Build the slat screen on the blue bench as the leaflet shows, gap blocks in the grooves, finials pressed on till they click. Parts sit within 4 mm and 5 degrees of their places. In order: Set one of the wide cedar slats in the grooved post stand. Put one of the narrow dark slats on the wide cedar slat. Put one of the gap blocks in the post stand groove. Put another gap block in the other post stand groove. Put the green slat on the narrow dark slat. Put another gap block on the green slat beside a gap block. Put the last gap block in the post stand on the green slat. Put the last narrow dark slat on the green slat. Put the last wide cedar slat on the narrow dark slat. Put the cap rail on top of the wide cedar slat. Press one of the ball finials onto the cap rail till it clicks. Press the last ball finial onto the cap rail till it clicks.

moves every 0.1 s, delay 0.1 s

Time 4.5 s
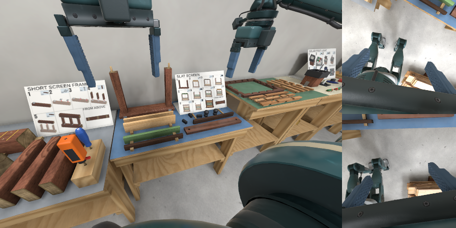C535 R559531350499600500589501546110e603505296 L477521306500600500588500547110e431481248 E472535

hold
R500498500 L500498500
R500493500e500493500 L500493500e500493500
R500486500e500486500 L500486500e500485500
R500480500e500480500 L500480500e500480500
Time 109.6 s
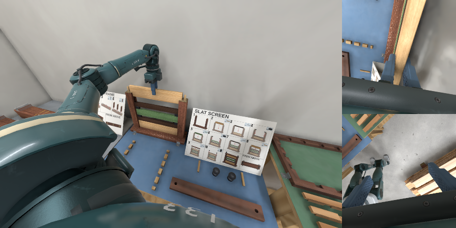C538 R634530213500600501574501432110e598504154 L475585400500600500530500595016e430542342 E542538

L500521500
L500513500
L500509499
hold
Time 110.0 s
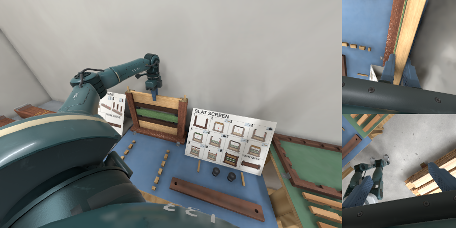C538 R634530213500600501574501432110e598504154 L475592401500600500530500595016e429544342 E542538

L500501500
hold
hold
L500501500500500500518
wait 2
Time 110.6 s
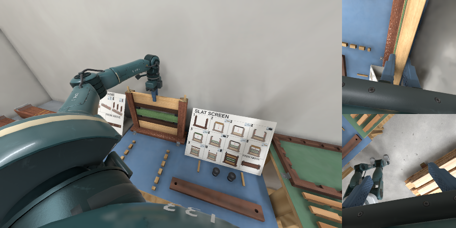C538 R634530213500600501574501432110e598504154 L475592401500600500530500595022e429544342 E542538

hold
hold
hold
L500489500
L500476499
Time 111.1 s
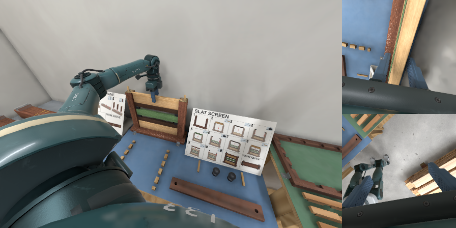C538 R634530213500600501574501432110e598504154 L475592400500600500530500595034e429544342 E542538

L498466493
L495462483e488489494
L490474468e475492487
L488490455500500500540
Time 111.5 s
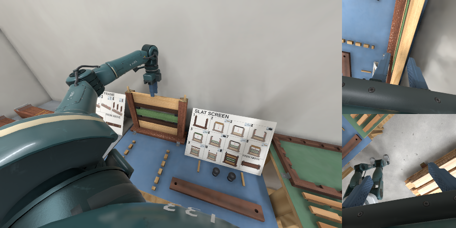C538 R634530213500600501574501432110e598504154 L474578395500600501530499595034e423540339 E542538

L494505450
L504513450
L514520453
L521524456
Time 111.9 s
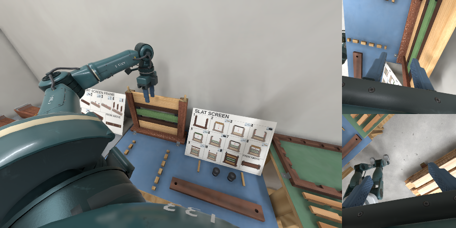C538 R634530213500600501574501432110e598504154 L473580374500600501530499595057e412542332 E542538

L527527460
L530528464
L532529467
L533529468
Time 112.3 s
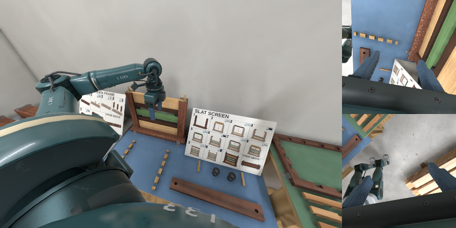C538 R634530213500600501574501432110e598504154 L485591357500600501530499595074e415544334 E542538

L533529468
L533529468e526505515
L533529469
L533528469
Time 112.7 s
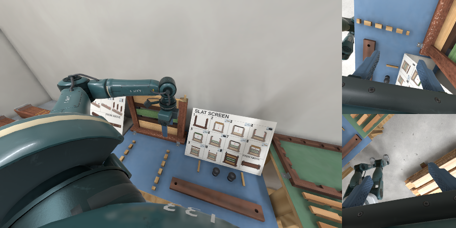C538 R634530213500600501574501433110e598504154 L499605344500600501530499595074e426547341 E542538

L533529468
L533528468
L533528468
L532528469e542515507
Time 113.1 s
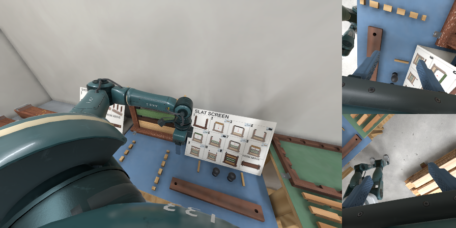C538 R634530213500600501574501432110e598504154 L513617330500600500530500595074e443554346 E542538

L533529469
L532528469
L532528468
L533529468
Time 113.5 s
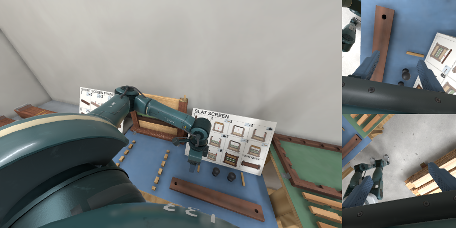C538 R634530213500600501574501432110e598504154 L527630316500600500530500595074e463562346 E542538

L533530469
L531530470
L528529473
L524528477
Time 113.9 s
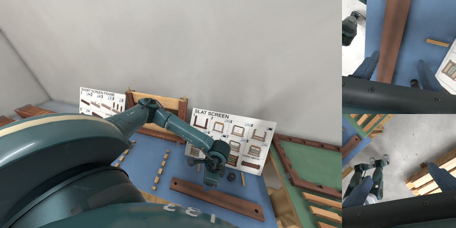C538 R634530213500600501574501432110e598504154 L541643303499600500530500595074e481572339 E542538

L517524484
L509517491
L503509497
hold
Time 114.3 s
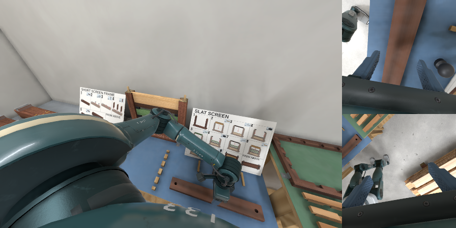C538 R634530213500600501574501432110e598504154 L547652297500600501530500595074e487577335 E542538

L500500500
hold
L500501500
L500507500
L500515500
